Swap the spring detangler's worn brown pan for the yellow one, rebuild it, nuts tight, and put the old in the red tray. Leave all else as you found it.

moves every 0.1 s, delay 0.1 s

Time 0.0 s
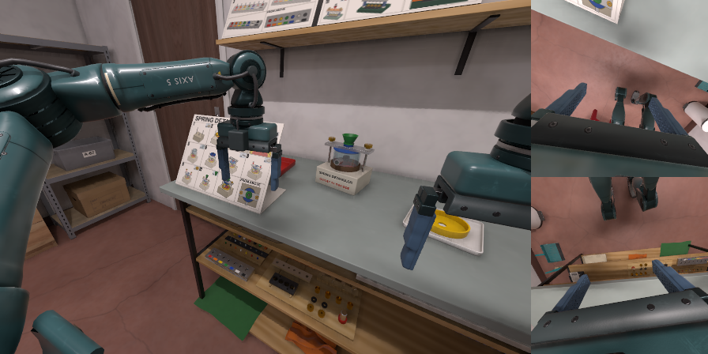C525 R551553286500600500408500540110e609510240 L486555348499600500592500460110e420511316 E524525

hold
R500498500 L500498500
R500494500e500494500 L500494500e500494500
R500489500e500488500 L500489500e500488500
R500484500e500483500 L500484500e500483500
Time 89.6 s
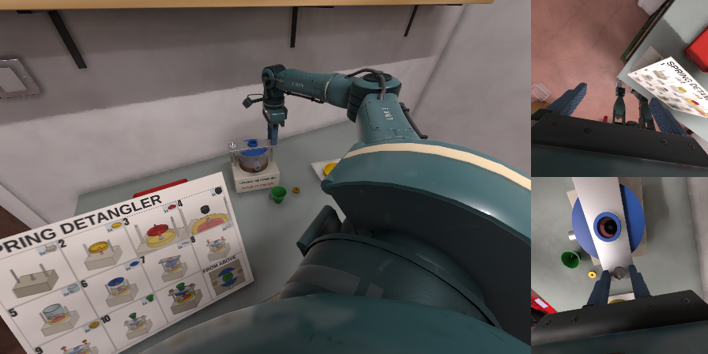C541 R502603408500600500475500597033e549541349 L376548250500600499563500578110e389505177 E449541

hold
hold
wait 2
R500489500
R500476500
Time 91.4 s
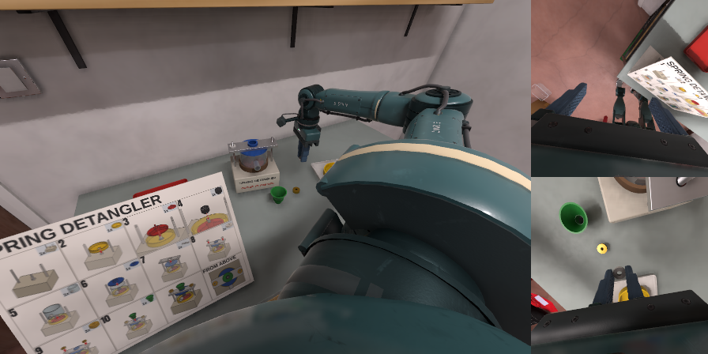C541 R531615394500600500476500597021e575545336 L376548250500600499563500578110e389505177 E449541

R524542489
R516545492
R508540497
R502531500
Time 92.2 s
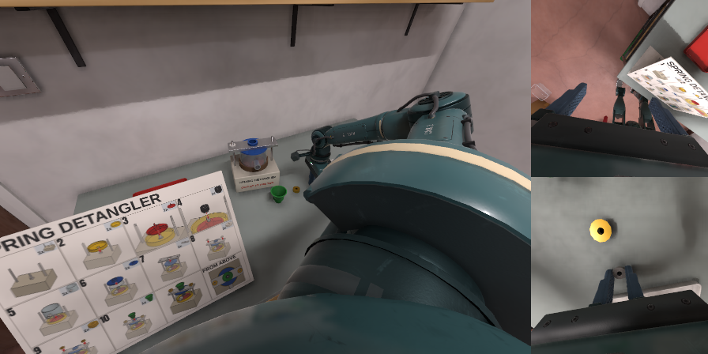C541 R542642388500600500476500597021e576546336 L376547250500600499563500578110e389504177 E449541

hold
R500500500
R500500500500500500512
hold
hold
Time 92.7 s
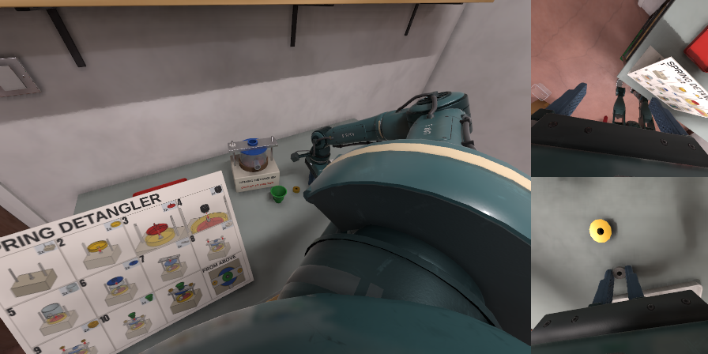C541 R542642388500600500476500597025e576546336 L376547250500600499563500578110e389504177 E449541

hold
hold
hold
R500487500
R498472500
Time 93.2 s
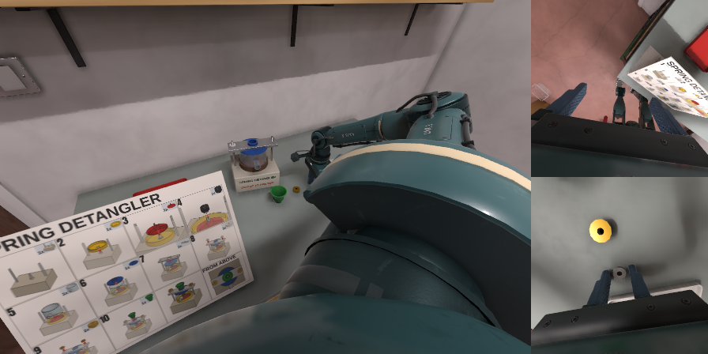C541 R542641388500600500476500597033e576546336 L376547250500600499563500578110e389504177 E449541

R493459501
R487453501
R478454503
R470458504
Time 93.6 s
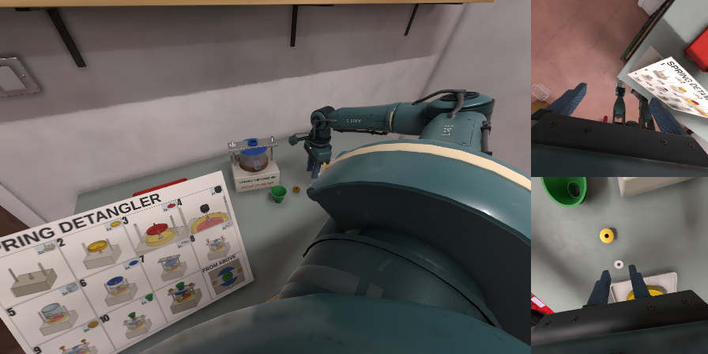C541 R538623389500600501476499597033e580544332 L376547250500600499563500578110e389504177 E449541

R465460504
R464460505
R464461505
R463463505
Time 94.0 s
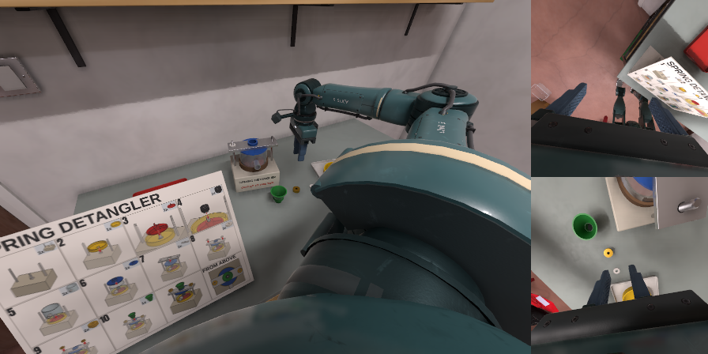C541 R523605391500600501476499597033e575544336 L376547250500600499563500578110e389504177 E449541

R460468505499500500500
R456472506
R452480507e461492518
R449487507e458490517
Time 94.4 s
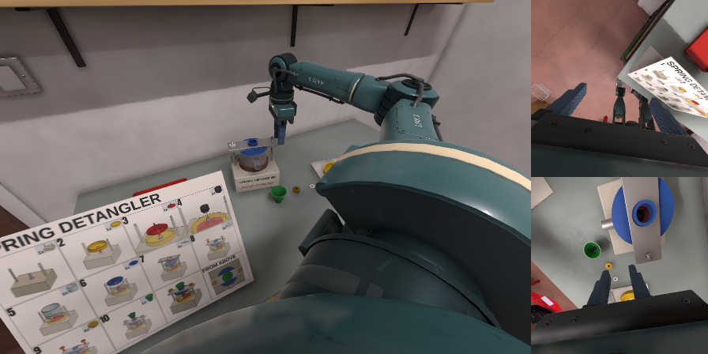C541 R504592394500600500476500597033e563543344 L376547250500600499563501578110e389504177 E449541

R448493507
R448498507
R447500507
R450502507
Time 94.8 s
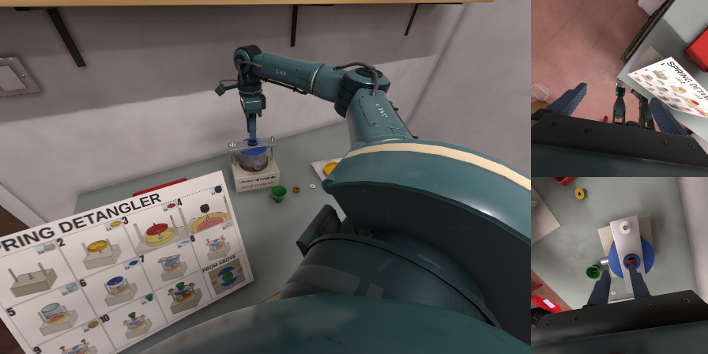C541 R481589397500600499476501597033e543539351 L376547250500600499563500578110e389504177 E449541

R462507505
R477513503
R491510502
R498504501
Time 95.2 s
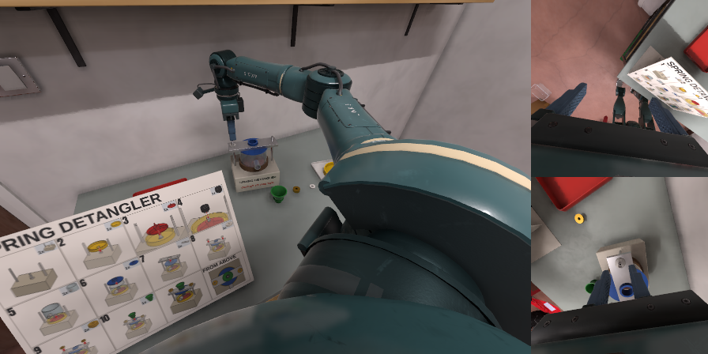C541 R467593399500600500476500597033e526540352 L376547250500600499563500578110e389504177 E449541

hold
hold
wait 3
R500507500
R500514501
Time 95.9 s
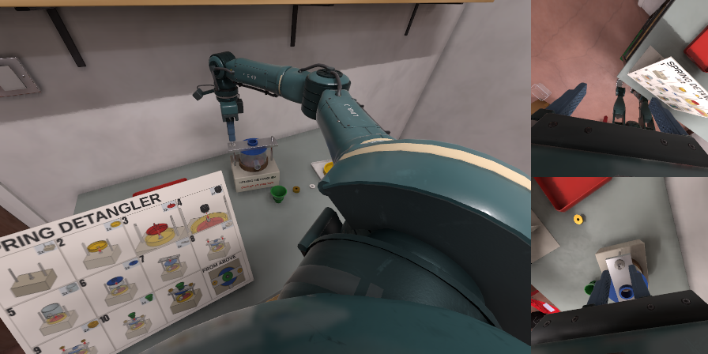C541 R467593399500600500476500597033e526540352 L376547250500600499563500578110e389504177 E449541

R500516501
R500514500
R500511500
R500507500
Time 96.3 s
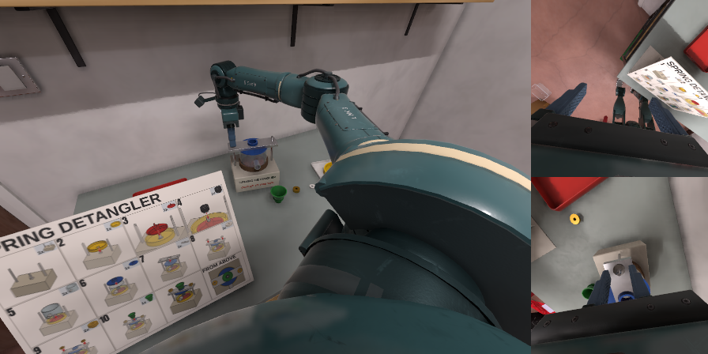C541 R467600399500600500476500597033e525543352 L376547250500600499563500578110e389504177 E449541

R500504500
hold
hold
R500499500500499500483
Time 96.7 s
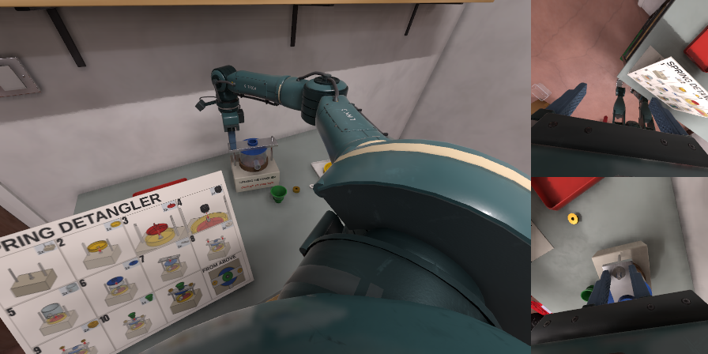C541 R467602399500600500476500597033e526544352 L376547250500600499563500578110e389504177 E449541

hold
R500500500500500500500
hold
hold
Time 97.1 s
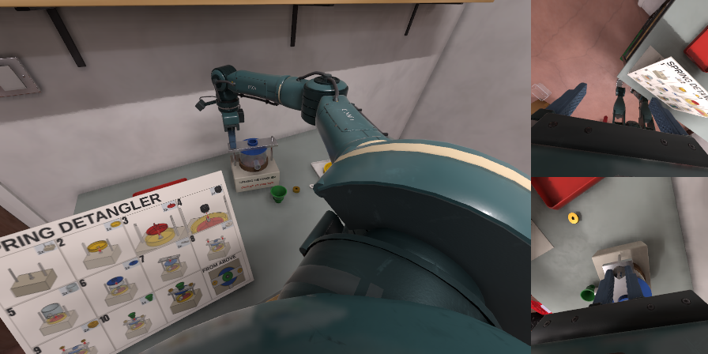C541 R467601399500600500476500597020e526543352 L376547250500600499563500578110e389504177 E449541

hold
R500500500500500500495
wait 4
R500489500
R500477500
R500468499
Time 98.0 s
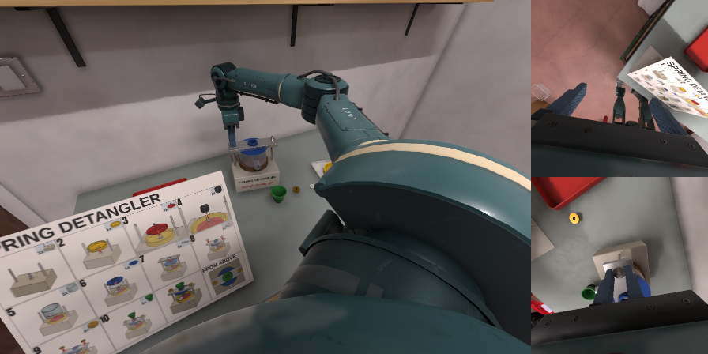C541 R467598399500600500476500597020e526543352 L376547250500600499563500578110e389504177 E449541

R499467496500498500500
R496473484500489500500
R494484471500480499500
R494506466500477499500
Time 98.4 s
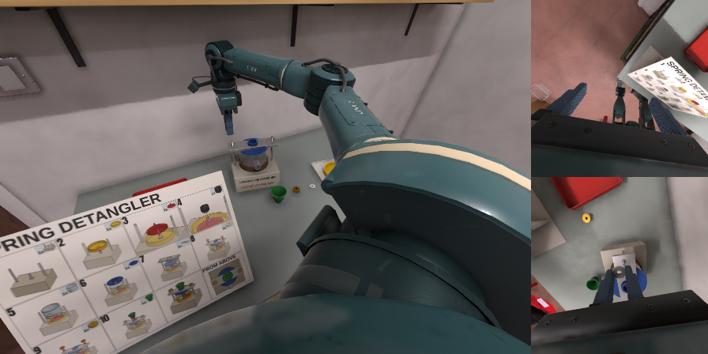C541 R466586394500600500465500594020e527538352 L376547250500600499563500578110e389504177 E449541

R493527468500478500500
R494541473499481500500
R494545477499483500500
R495547479500485500500e503512500
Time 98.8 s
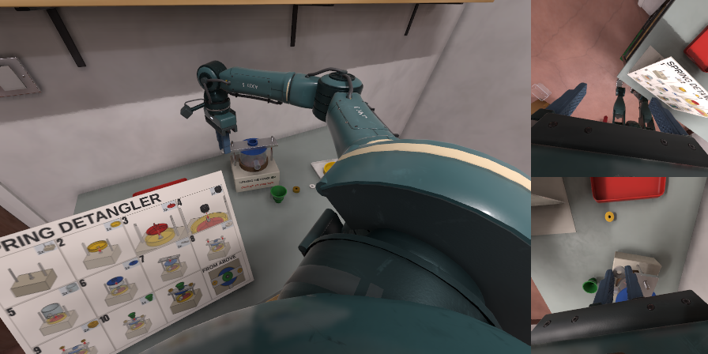C541 R463598381501600500438500578020e532542352 L376547250500600499563500578110e389504177 E449541

R495547479500485500500
R495546479500484501500
R495547480500484501500
R496547483500488500500
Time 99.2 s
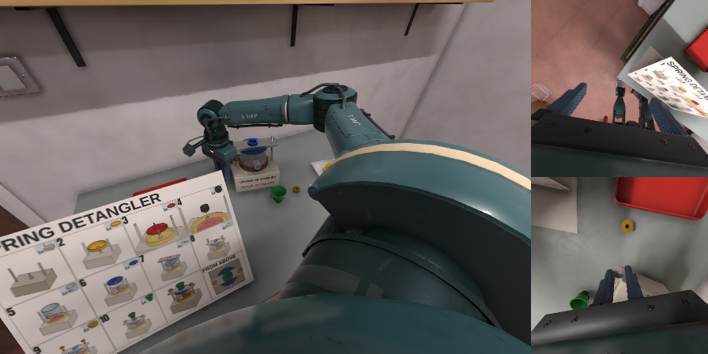C541 R461619372500600500421500561020e532548352 L376547250500600499563500578110e389504177 E449541

R497547487500492500500
R498541493
R499532497
R500521499500500500500
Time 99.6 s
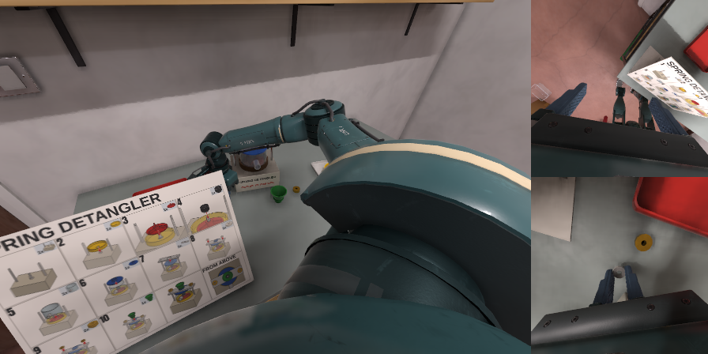C541 R460638367500600500415500552020e529555351 L376547250500600499563500578110e389504177 E449541

R500511500
R500504500
hold
hold
R500501500500500500513
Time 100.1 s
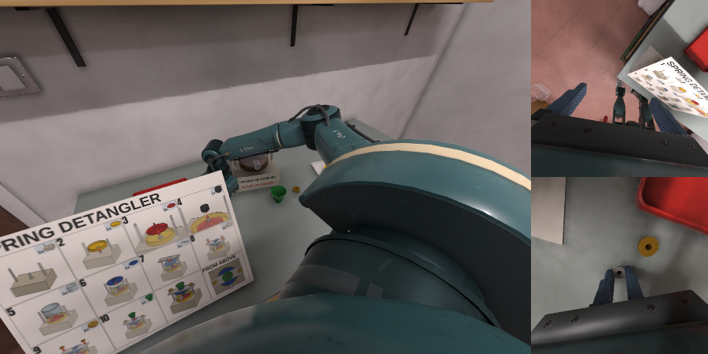C541 R460642367500600500415500552020e527558351 L376547250500600499563500578110e389504177 E449541

hold
hold
hold
hold
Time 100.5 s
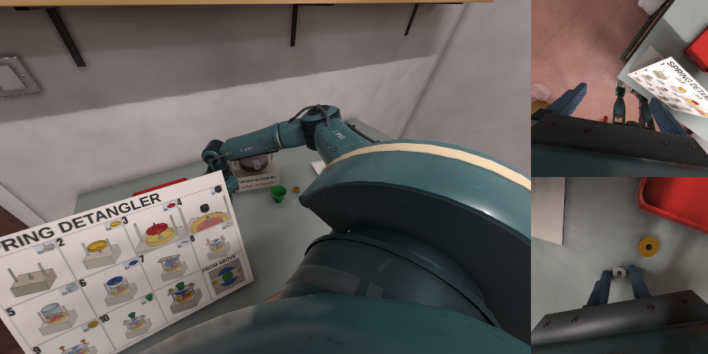C541 R460642367500600500415500552033e527558351 L376547250500600499563500578110e389504177 E449541

hold
R500486500
R501470501
R503457505500501500500e512480502
R506450508500503500533e513477502
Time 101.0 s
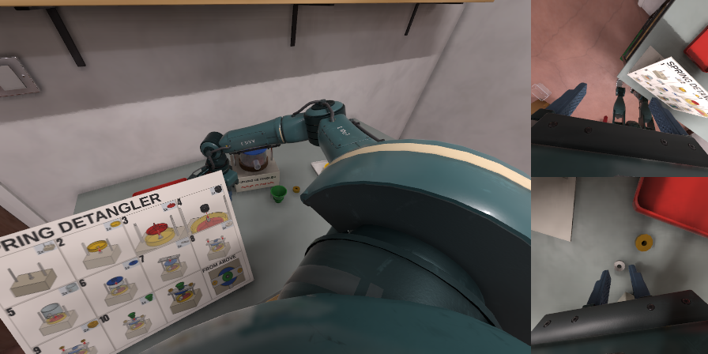C541 R460634367500600500415500552033e529555352 L376547250500600499563500578110e389504177 E449541

R509448513500508500500
R512451517499512500500
R513451519499513500500
R514452520500513499500
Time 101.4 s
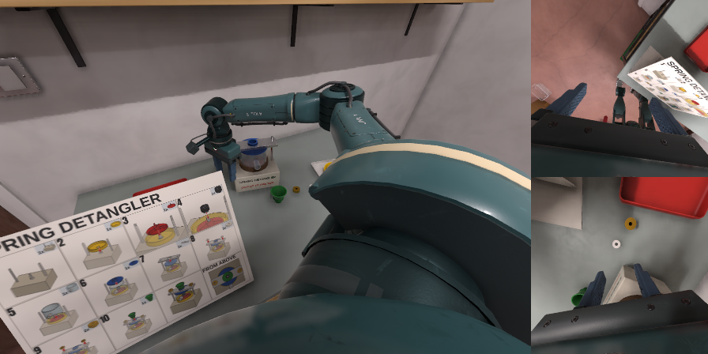C541 R464611373500600500423500563056e535547352 L376547250500600499563500578110e389504177 E449541

R515454522500514499500
R518458526500516500500
R523468533500520500500
R526480539500524500500
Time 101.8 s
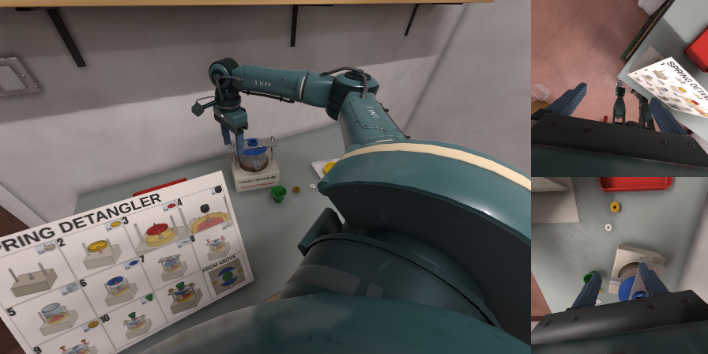C541 R472592384500600500439500580066e539541352 L376547250500600499563500578110e389504177 E449541

R527493541500527500500
R526503539500527500500
R518515527500517500500
R509521514
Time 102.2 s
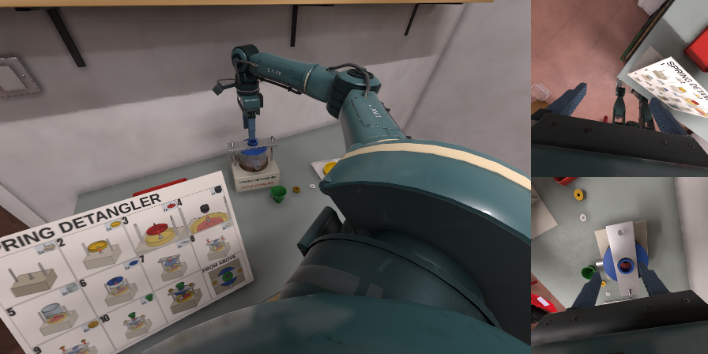C541 R483590401500600500474500597066e539540351 L376547250500600499563500578110e389504177 E449541

R503515505
R500505501
hold
hold
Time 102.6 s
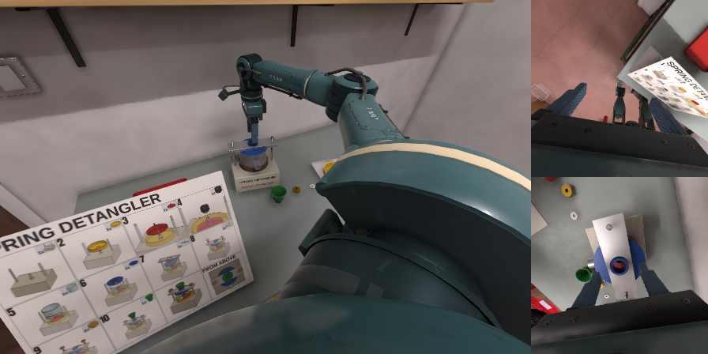C541 R484595403500600500475500597066e539542352 L376547250500600499563500578110e389504177 E449541

hold
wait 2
R500508500500501500500
R500515501
R500516501
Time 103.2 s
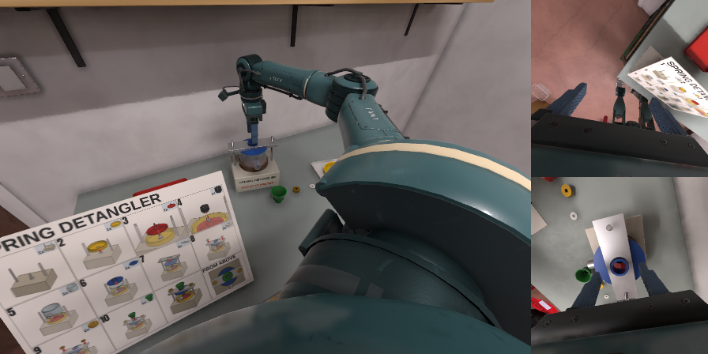C541 R484596403500600500476500597066e539543352 L376547250500600499563500578110e389504177 E449541

R499514500
R500511499
R500507500
R500504500
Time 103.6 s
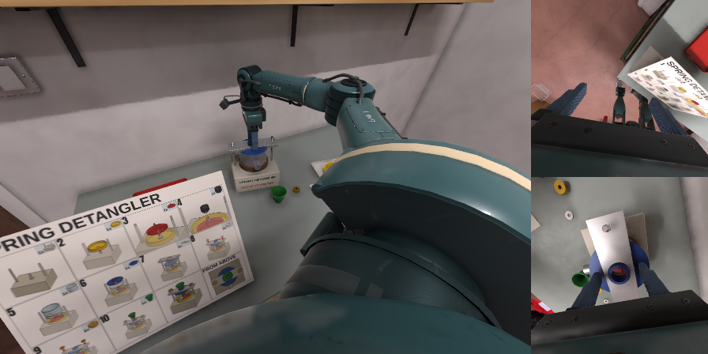C541 R484603403500600500476500597066e539545352 L376547250500600499563500578110e389504177 E449541

hold
R500500500
R500500500500500500480
hold
